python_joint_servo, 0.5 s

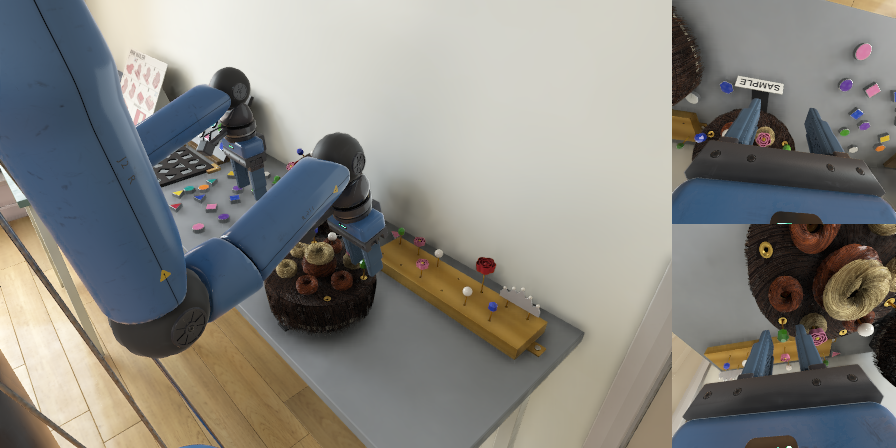R joints -18 0 105 -4 -90 14, 474 -106 127, 26 1 -96, -6 100 0, 33. L joints 3 -2 112 0 -106 0, 428 236 147, 7 0 -100, -5 100 0, 63. Torso joints 845. Camera 59 -595 620, 49 68 -54, 80 -59 -2
right.servo_j([-0.310, -0.005, 1.837, -0.068, -1.573, 0.241])
right.gripper.move(0.033)
left.servo_j([0.058, -0.040, 1.963, 0.000, -1.854, -0.003])
left.gripper.move(0.063)
torso.move(0.845)

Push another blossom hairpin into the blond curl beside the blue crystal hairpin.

right.servo_j([-0.315, 0.054, 1.849, -0.086, -1.640, 0.290])
left.servo_j([0.059, -0.039, 1.960, 0.001, -1.853, -0.004])
